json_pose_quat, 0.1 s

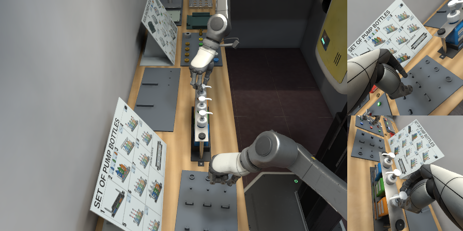R 503 -127 1045, 0 0 -100, 65 76 0, 18, tips 16 34 134, 25 68 135, 7 67 135, -11 46 60. L 451 291 1013, 0 0 -100, -97 26 0, 12, tips 15 -31 134, 16 -71 136, 7 -47 80, -11 -44 71. Base. Camera 550 769 1760, 6 -71 -70, -100 -4 -4
{"right": {"position": [0.503, -0.127, 1.045], "rotation": [0.001, 0.345, 0.939, -0.001], "gripper": 0.018, "thumb": [0.016, 0.034, 0.134], "index": [0.025, 0.068, 0.135], "middle": [0.007, 0.067, 0.135], "ring": [-0.011, 0.046, 0.060]}, "left": {"position": [0.451, 0.291, 1.013], "rotation": [0.000, 0.608, -0.794, -0.002], "gripper": 0.012, "thumb": [0.015, -0.031, 0.134], "index": [0.016, -0.071, 0.136], "middle": [0.007, -0.047, 0.080], "ring": [-0.011, -0.044, 0.071]}, "base": [0.000, 0.000, 0.000]}

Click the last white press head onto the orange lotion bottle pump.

{"right": {"position": [0.503, -0.127, 1.044], "thumb": [0.016, 0.033, 0.134], "index": [0.025, 0.069, 0.135], "middle": [0.007, 0.068, 0.135]}, "left": {"gripper": 0.011, "thumb": [0.015, -0.030, 0.134], "index": [0.016, -0.070, 0.135], "middle": [0.007, -0.047, 0.081]}}
